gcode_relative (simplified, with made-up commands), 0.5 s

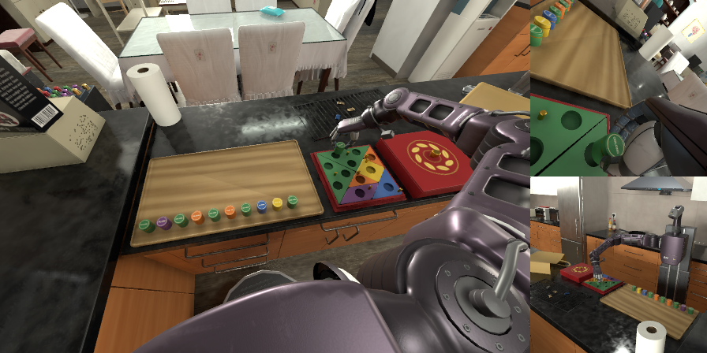R 464 -423 78, -1 0 -100, 62 78 -1, 25, tips 13 17 104, 20 55 105, 5 55 106, -8 35 47, -18 35 43. Base. Head -19 56. Camera 118 -26 546, 54 -18 -83, -32 -95 0

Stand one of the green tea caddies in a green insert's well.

G91 G1 X4.3 Y1.4 Z-19.6 A-1.3 B3.6 C-0.1 S11.0
M100 (thumb) 1.6 0.8 -0.1
M100 (ring) -0.9 0.8 -0.8
